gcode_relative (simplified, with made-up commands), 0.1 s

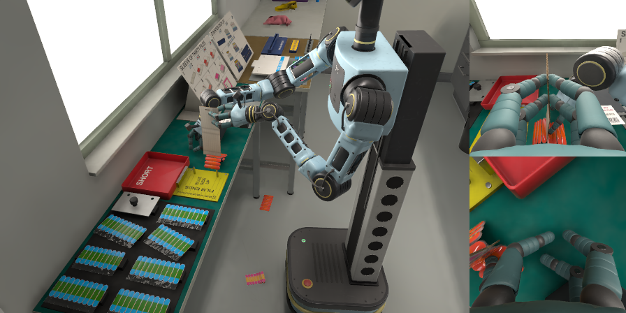R 608 -95 814, 27 16 -95, 69 -72 7, 12, tips 18 2 126, 19 30 131, -19 -4 121, -19 -87 119. L 525 -31 1008, 95 -22 -22, -23 -97 0, 0, tips 19 6 129, 19 -5 129, -19 -3 130, -19 8 130. Base. Camera 335 1083 1675, 9 -79 -60, -100 -8 -3

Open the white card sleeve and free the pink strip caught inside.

T1 G91 G1 X0.0 Y0.0 Z0.0 A0.0 B0.0 C0.0 S11.5
T2 G91 G1 X0.8 Y-0.1 Z-0.1 A0.1 B0.2 C0.0 S0.0
T2 M100 (index) -1.0 0.0 0.0
T2 M100 (middle) -1.0 0.0 0.5
T2 M100 (ring) -1.0 0.9 1.0
